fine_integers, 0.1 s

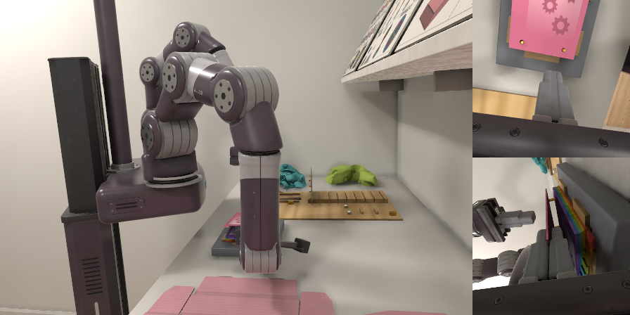R 239 -233 62, 26 96 -11, -5 -10 -99, 6. L 265 -84 100, -11 -23 -97, -91 42 0, 0. Base. Camera 13 -1036 356, 22 96 -16, 97 -24 -6
23892,-23293,6176,-16660,2364,-1797,558,26451,-8422,9977,15675,-24614,1989,0,0,0,0

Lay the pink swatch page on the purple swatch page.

23918,-23215,6168,-16797,2419,-1749,0,26448,-8422,9978,15674,-24610,1987,0,20,-1,3
